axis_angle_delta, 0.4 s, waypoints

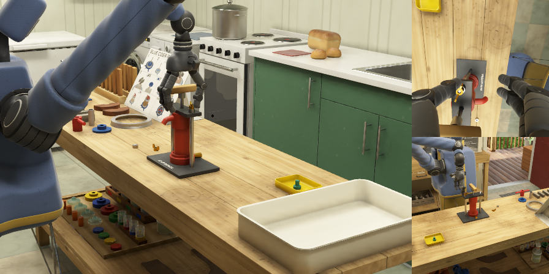R 582 -131 247, 0 0 -100, -100 -6 0, 76, tips 0 -51 177, 15 47 178, -15 47 178. Camera -332 -1966 742, 46 84 -28, 88 -48 0

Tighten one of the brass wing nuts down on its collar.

position: -1.8 0.6 0.0; gripper: 6.0; thumb: 0.0 0.6 -0.1; index: 0.0 0.1 -0.1; middle: 0.0 0.0 -0.1
